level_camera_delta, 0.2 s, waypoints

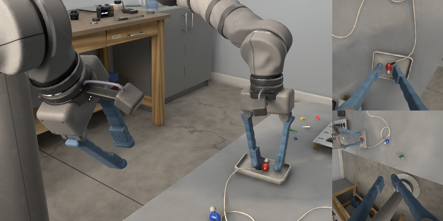R -72 278 498, 29 83 47, -27 54 -79, 20. L 218 409 687, 10 99 -7, -85 12 52, 29. Camera 1251, 0 39 92, 100 0 0

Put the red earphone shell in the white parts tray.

R500500500 L499495501500500500501
